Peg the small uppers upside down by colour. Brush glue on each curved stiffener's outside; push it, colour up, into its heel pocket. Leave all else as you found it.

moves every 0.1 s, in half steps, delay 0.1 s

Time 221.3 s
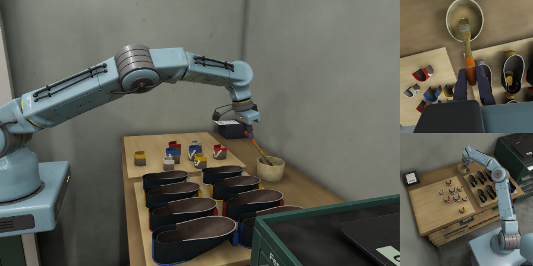C516 R543561468526597506526499403016e460505423

R500498500
R498492500
R496484498
R494476498
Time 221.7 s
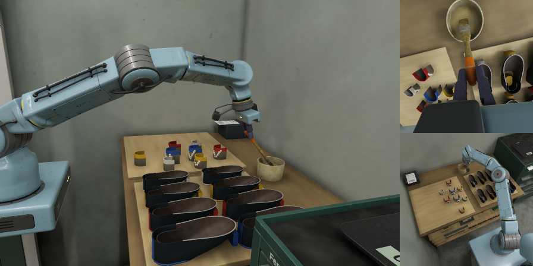C516 R542560468526597506526499403016e460505423

R492474498
R490474498
R488472499500502500500
R472462505500508500500e484470491
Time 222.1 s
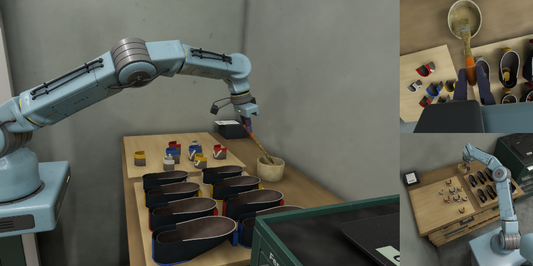C516 R541554467526596506526499403016e458502422

R449456514502514502500
R421460525504526504500
R397470536504536506500
R386482543506542506500
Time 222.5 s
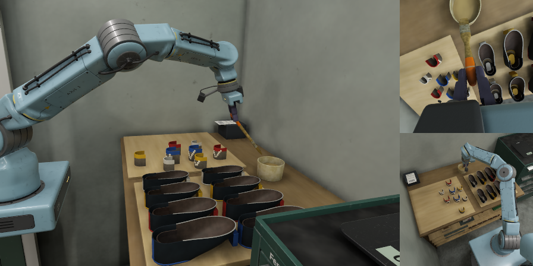C516 R524545473524597504507502400016e449488419

R380490545508546508500e452442496
R376494547508548508500e454448502
R376496547508548506500e450448510
R378494545508548506500e447450514
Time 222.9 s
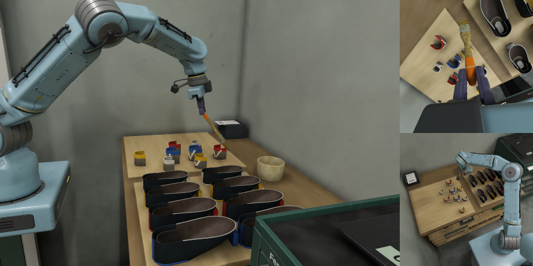C516 R498543483521598502472508404016e438475420

R376494543510550506500e445452518
R378494543510552504500e445454520
R380496543510552504500e445458522
R390504539510546504500e451466524
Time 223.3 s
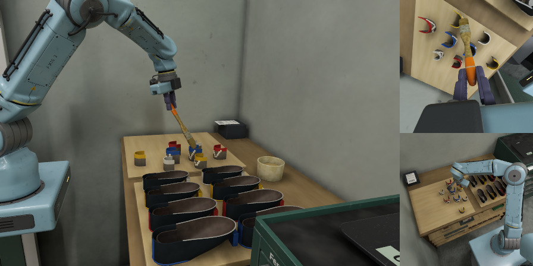C516 R471542493518598501438513423016e426465424

R403512532508540502500e459474522
R433516521506528502500
R460516512504518502500
R484510505
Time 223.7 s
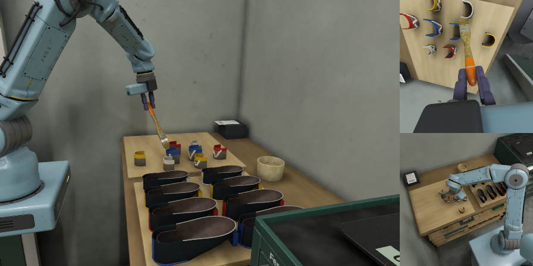C516 R455545498517598502422515440016e419461428

hold
hold
hold
hold
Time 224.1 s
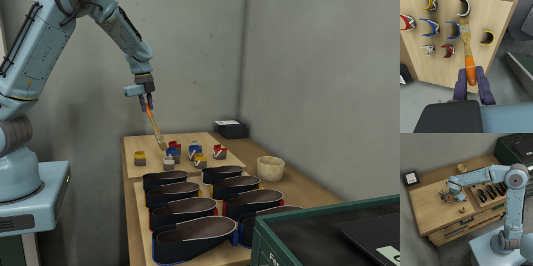C516 R455546498517599502421515440016e419461428

R506510504500502500500
R510522504500504500500
R510530498
R508530490
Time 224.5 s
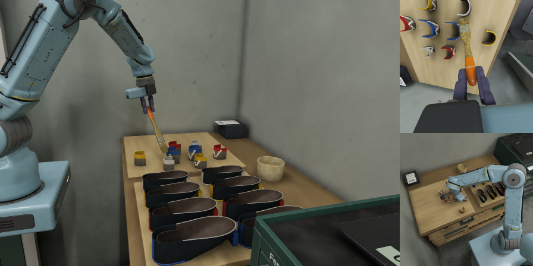C516 R456549499517599502420515442016e421462429

R507522488
R505514488500496500500
R493512482498478502500
R481516473494458504500e505502472
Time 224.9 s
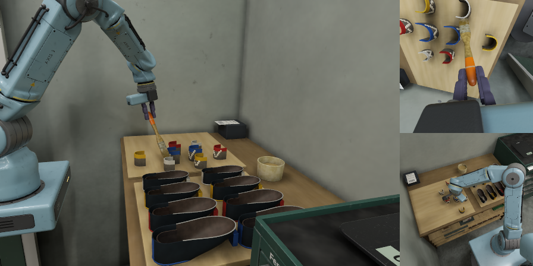C516 R457554496517599502422515439016e423463429

R476518465492450504500e505504466
R480520463494448504500e505504466
R482520463494446504500e505504466
R484516461492446502500e505504466
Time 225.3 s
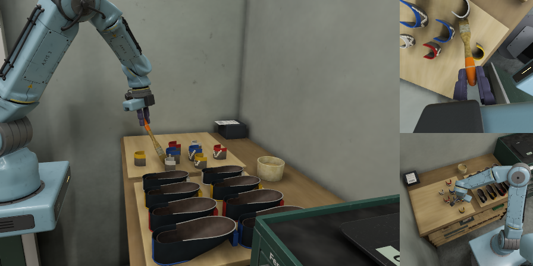C516 R453558488513599503450510414016e424464422

R488502460492448502500e498500462
R492490460492448502500e490496458
R496484458492448502500e488496456
R498482458492446500500e486498455
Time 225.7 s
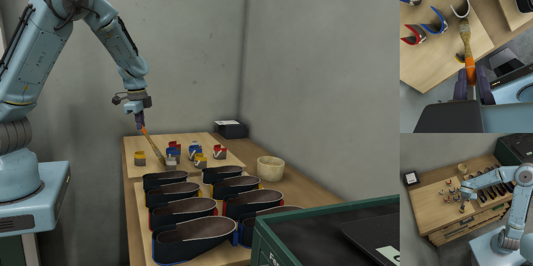C516 R450557478511599503493503400016e423464411

R502482460494446500500e488500454
R506486460492448500500e490502456
R512498459492446498500e498508462
R516512463494446498500e508514464
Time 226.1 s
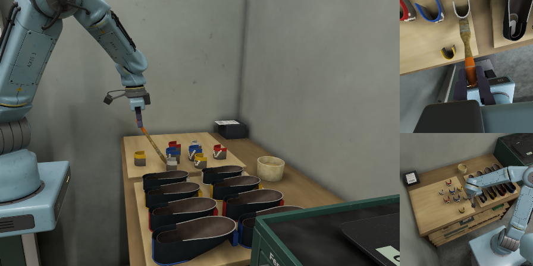C516 R452554469511599502533498406016e421465401

R519518465494446498500e513518465
R521520465494448496500e513518469
R525520467494448496500e513518469
R527516469494446496500e511518470
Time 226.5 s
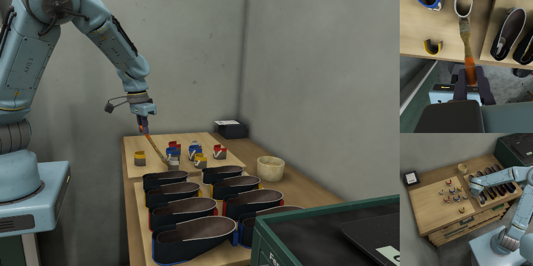C516 R456559462513599502568493427016e424469394

R529502473494448496500e505516468
R531488475496448494500
R533484477496446494500
R535482478496446494500
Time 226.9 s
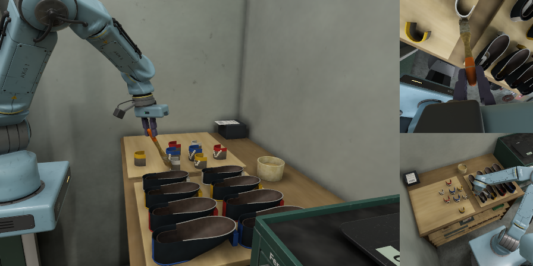C516 R462558456515599503589488455016e425471389

R537482482496448494500
R535484486498452494500e507518472
R522490495500470496500
R508494500500488498500
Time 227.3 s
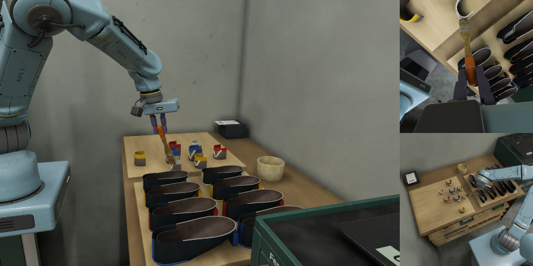C516 R470554453518598507598483492016e425475382

R500486498
R500474492
R497466486
R497464486
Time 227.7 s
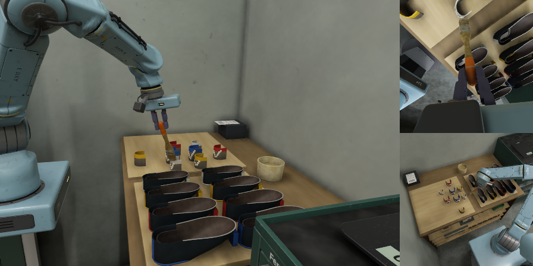C516 R470549451518598507598482493016e422473381

R500476490
R500492496500500502500
hold
hold
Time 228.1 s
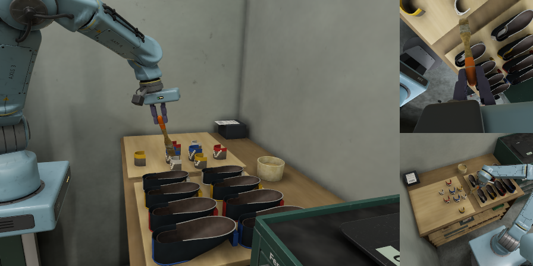C516 R470546450518598507598483493016e419472380

hold
R522490503502512500500
R548482508504526502500
R579486513508542502500e539514528
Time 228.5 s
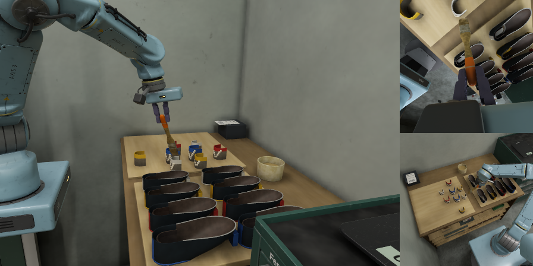C516 R475544451518598507597484484016e421472382

R603492518510554502500e558526538
R615500523512560501500e566532547
R617504529512562499500e568536555
R619504529510562500500e569540561
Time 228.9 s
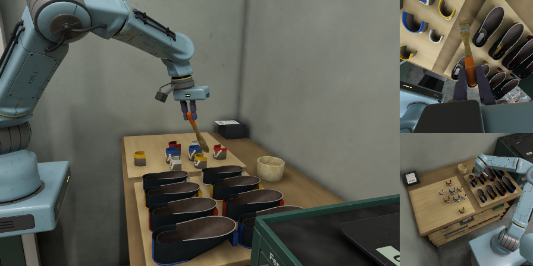C516 R496544454518598508584488448016e431476389

R620504533512560497500e567546565
R618506537512560495500e565550571
R616508537510558496500e563556579
R608514535510550498500
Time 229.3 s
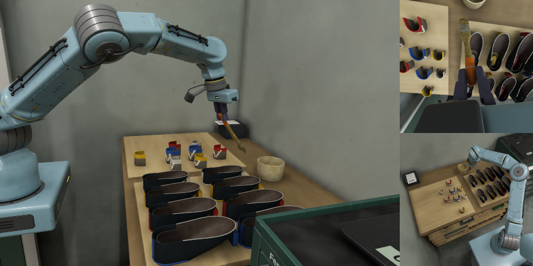C516 R521545461522597507552494415016e446486403

R595524530510544496500
R569540521506530496500
R543550514502514498500
R526548507502506498500
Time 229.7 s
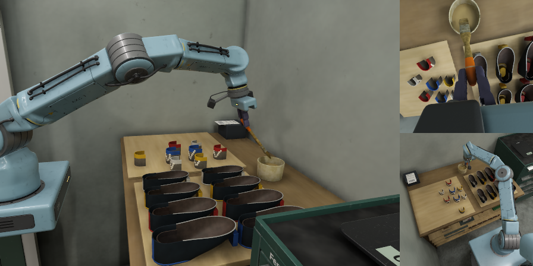C516 R539552467525597505527498404016e457499419

R514536503
R508528502
R506522504
R504514502
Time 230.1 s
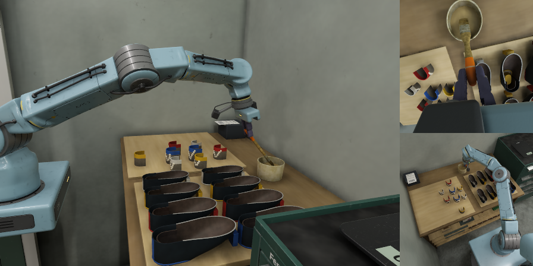C516 R542560468526596506526499403016e460506421

R502508500
hold
R500500500
R498490500
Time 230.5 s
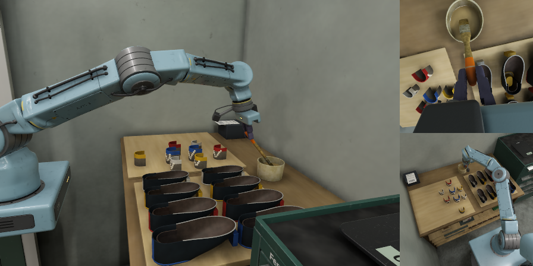C516 R543561468526596506526499403016e461506421

R496482498
R494478498
R492476498
R492474498e496490494
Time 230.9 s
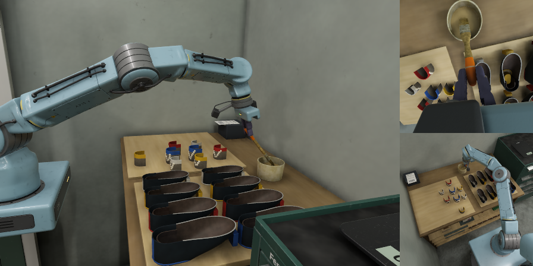C516 R542557468526596506526499403016e460505421

R490474498
R478468503500504502500
R458458512500508502500
R433460521502516502500
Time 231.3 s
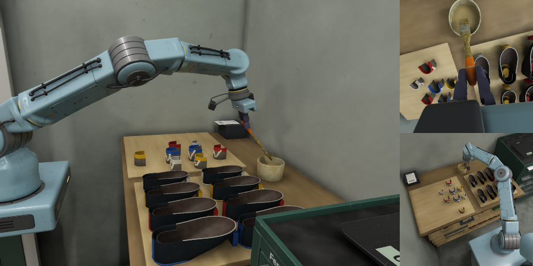C516 R536549469525597505523499403016e456498420

R411470530504524504500
R397482536504528504500e459442484
R392490541504530506500e459448488
R388496541504532506500e458450496
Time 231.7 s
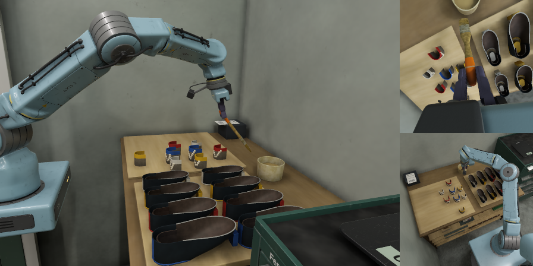C516 R515545476524597503503503400016e447485416

R386496543506532504500e458452502
R386496543506532504500e458454506
R388494541506532506500e458456512
R386496543506534506500e459460518
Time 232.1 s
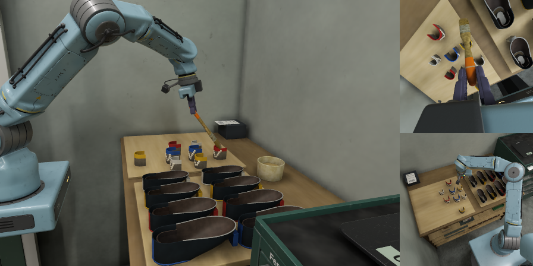C516 R490544486521598502478507403016e438474417

R388496543506534504500e459464520
R388496543506534504500e457464522
R388496541506534504500e457466526
R388496541506534502500e457468526
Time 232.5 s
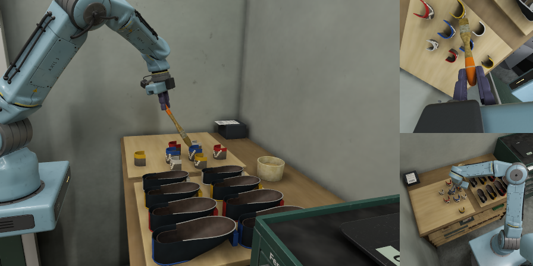C516 R465543495519598501453510412016e428466422

R388494539508534502500e455470528
R388496539508534502500e453472530
R391498537506534502500e455476532
R399504534506532502500e463482534
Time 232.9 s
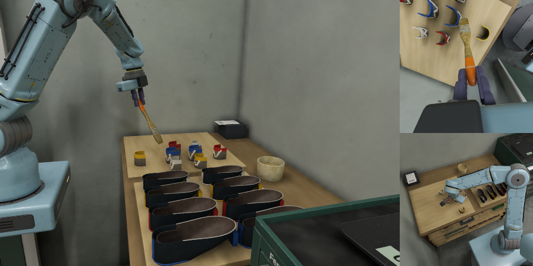C516 R444542503518598502435513425016e420461427

R415510528506526502500
R443512518504518502500
R466512511502512502500
R486508505
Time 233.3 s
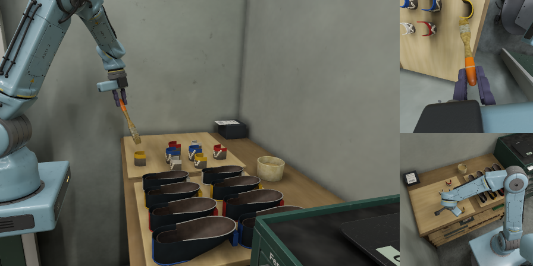C516 R427544508517598502422515439016e413458434

R496502502
hold
hold
hold
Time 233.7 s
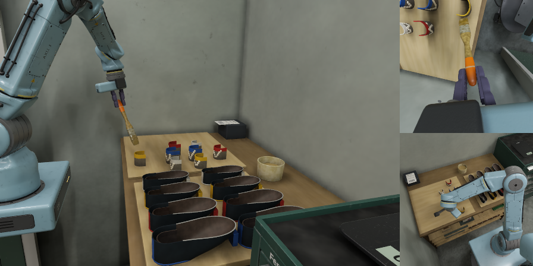C516 R426545508517599502422514440016e413458435

R502510502
R504522502
R508530498
R510530490
